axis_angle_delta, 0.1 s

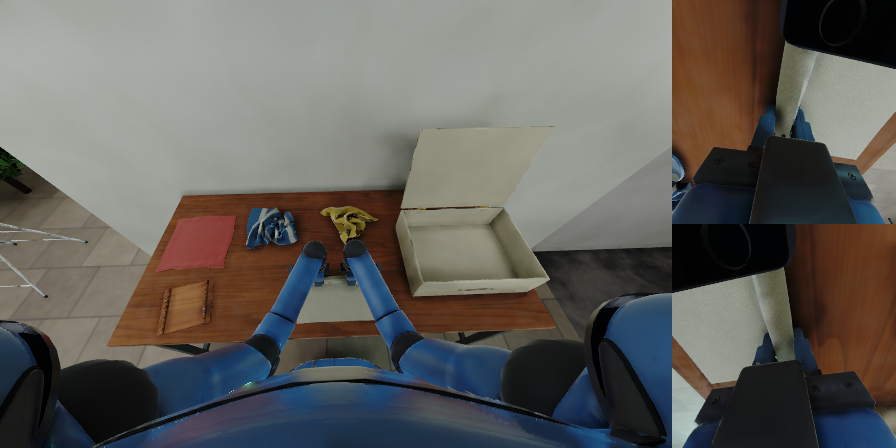R 462 -80 17, 0 0 -100, 100 0 0, 28. L 463 52 18, 0 0 -100, -100 0 0, 26. Base. Camera 104 -3 874, 60 -2 -80, -4 -100 0

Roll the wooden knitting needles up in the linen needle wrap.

right position: 0.0 0.0 -0.1; rotation: 0.21 -0.02 0.98 0.1; gripper: 3.8
left position: 0.1 0.0 -0.1; gripper: 3.6
base: 0.0 0.0 0.0
